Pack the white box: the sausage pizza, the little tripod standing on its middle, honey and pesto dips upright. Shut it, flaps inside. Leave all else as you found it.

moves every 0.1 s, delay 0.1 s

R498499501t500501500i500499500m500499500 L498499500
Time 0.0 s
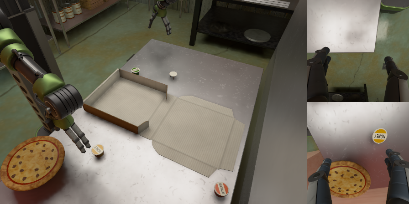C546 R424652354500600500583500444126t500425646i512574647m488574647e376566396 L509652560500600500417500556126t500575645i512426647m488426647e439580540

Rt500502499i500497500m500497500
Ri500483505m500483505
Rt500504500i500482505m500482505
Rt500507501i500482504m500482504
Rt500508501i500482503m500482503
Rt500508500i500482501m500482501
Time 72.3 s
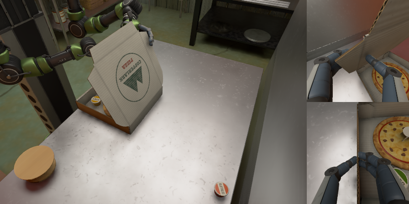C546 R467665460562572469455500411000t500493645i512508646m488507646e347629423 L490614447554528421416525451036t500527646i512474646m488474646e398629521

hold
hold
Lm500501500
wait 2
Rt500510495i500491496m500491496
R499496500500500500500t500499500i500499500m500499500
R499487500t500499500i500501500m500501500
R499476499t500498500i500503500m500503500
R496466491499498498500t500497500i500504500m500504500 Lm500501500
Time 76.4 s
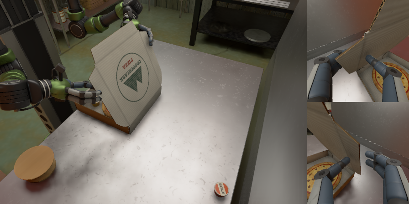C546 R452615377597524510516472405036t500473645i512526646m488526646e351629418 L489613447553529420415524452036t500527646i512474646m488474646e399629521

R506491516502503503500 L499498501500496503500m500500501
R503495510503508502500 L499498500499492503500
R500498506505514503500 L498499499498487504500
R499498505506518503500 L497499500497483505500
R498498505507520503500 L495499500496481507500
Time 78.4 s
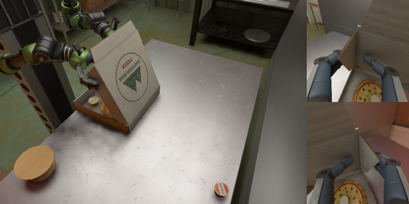C546 R453615391570531436430511429032t500481643i512526647m488533648e320625428 L481615444591531473475490404035t500522645i512473646m488467647e383625541

R489509513493484501500i500498500 L483512506504516492500t500510502i500502500m500513497
R485514514491483498500t500495501i500495499m500490498 L478518509501514488500t500500499i500501500m500506498
R479520515489485494500t500503499i500491498m500486497 L474524512498512486500t500489497i500506499m500507499
R476526517488488490500t500511497i500484497m500480496 L473529514496509485500t500480494i500513497m500513497
R474529516488491488500t500518494i500478495m500474494 L475531513495506486500t500476492i500522495m500521496
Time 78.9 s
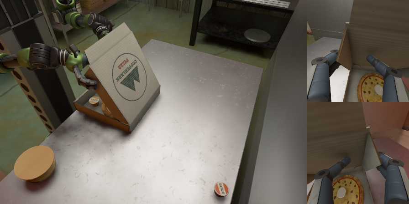C546 R447620396582522448446503416041t500476644i512532647m488536648e308620435 L473621447588518456455498411043t500525645i512466647m488464647e371620549

R476531515490494487500t500516494i500477494m500474493 L478533512494503486500t500482492i500523494m500522495
R478533513491497487500t500489504i500496500m500495499 L480534510494502487500t500514504i500506500m500507500
R480534512492498487500t500483506i500498500 L481536510494501488500i500505501m500503501
R482531509493499488500 L486530510494501490500i500505501m500503501
R484524503494500489500i500494500m500496499 L492522511495500492500i500508500m500506499
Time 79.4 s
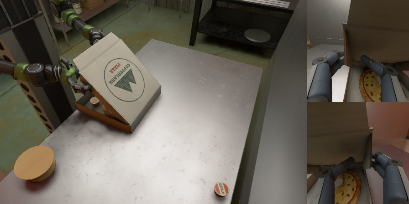C546 R438633402588500452452500412038t500477645i512531647m488531648e300615438 L464634452587498452452501413038t500523645i512468647m488469648e366616556

R488512497i500492499m500493498 L499509511i500509499m500509498
R492502492i500492499m500492498 L504499510i500509499m500509498
R496496491i500494499m500493498 L506495508i500507499m500507498
Ri500497500m500497500 Li500503499m500503499
Ri500501500m500501500 Li500498500m500498500
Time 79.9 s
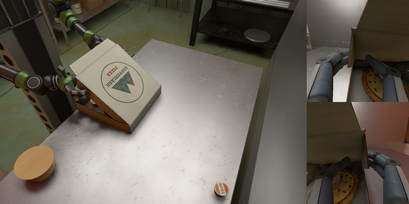C546 R434637400587491452452500412034t500473646i512524646m488524646e301614442 L464637456587491452452500412032t500527645i512478647m488477646e363615553

Ri500503500m500502501 Li500496500
R500499499 L501499500m500497501
hold
hold
Li500499500
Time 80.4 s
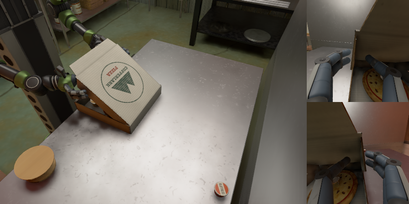C546 R433636400587491452452500412036t500473646i512526646m488526647e301614442 L464637456587491452452500412036t500527645i512474646m488474647e363615553

hold
hold
R501501500 L501500500
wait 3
R491507501504501503500 L501501502499500497500t500495500i500505500m500506500
R480516503509503505500 L502503504497499494500
R464527504516506509500 L503504505496499492500t500495500i500505500m500506500
